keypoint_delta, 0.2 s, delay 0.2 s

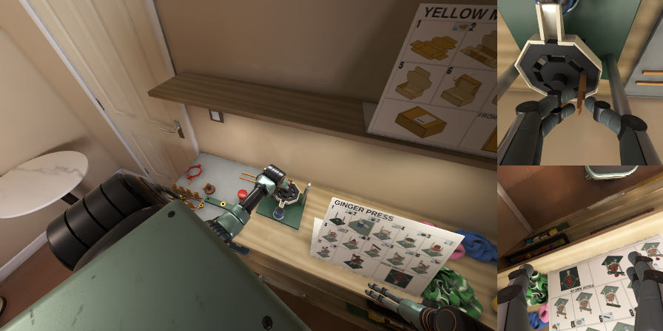R 446 670 18, 17 97 19, -75 0 66, 126, tips 0 -75 146, 12 74 147, -12 74 147. L 163 706 509, 28 85 45, -89 6 45, 12, tips 0 15 145, 12 -14 146, -12 -14 146. Base. Head 41 48. Camera 1705, 0 74 67, 100 0 0

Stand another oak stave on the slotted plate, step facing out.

R500500500 L500479499495500503503499499t500501500i500499500m500499500 B500500500 E499500
